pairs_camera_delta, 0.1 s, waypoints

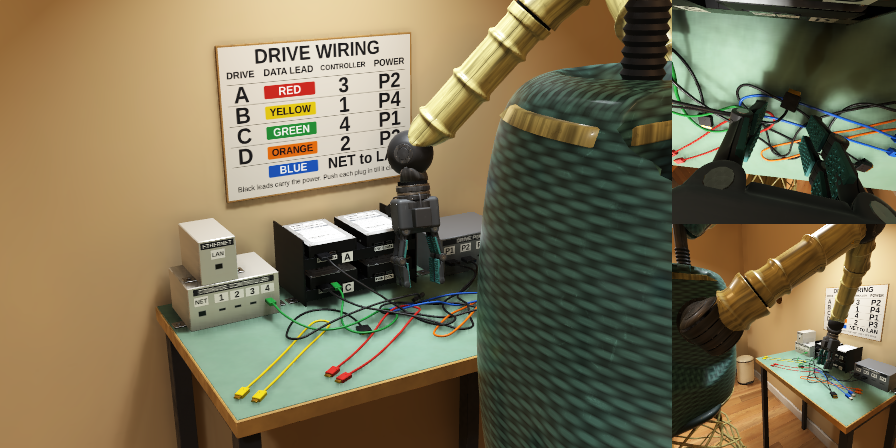R 158 97 1518, 9 99 6, 97 -10 22, 54. Base. Camera 619, -3 -95 -30

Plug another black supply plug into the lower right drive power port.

position x=+0 y=+1 z=+0 rotation rx=-0.4 ry=+0.1 rz=-1.2 | base forward=+0 left=+0 turn_left=+0.0
